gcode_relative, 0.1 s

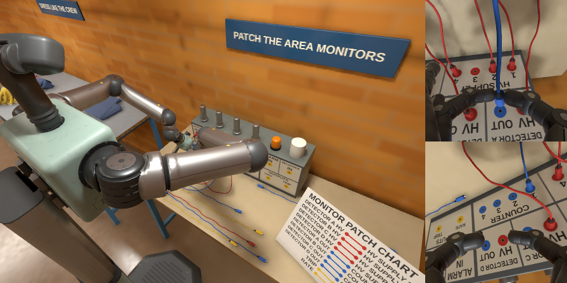R 567 -181 200, 57 -12 -81, 37 92 13, 26, tips 0 -23 129, 23 102 130, 0 21 130, -23 103 129. L 579 64 177, 53 5 -85, 13 98 13, 8, tips 0 18 130, 23 -76 146, 0 -8 132, -23 -77 146. Base. Camera -61 -646 1071, 56 48 -68, 59 -80 -9

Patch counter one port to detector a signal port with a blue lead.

T1 G91 G1 X-10.9 Y-21.7 Z-5.3 A-0.2 B0.5 C-4.8 S26.0
T2 G91 G1 X4.9 Y-0.6 Z-2.2 A0.0 B0.0 C0.0 S0.0
